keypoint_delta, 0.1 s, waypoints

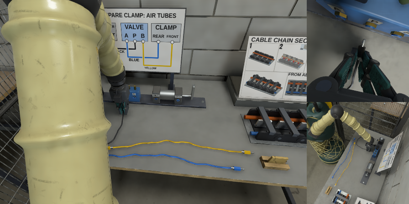R -168 618 580, 0 100 1, 99 0 -12, 14. Camera 651, -2 70 71, 100 3 0

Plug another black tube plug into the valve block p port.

R506471508507501498494501500
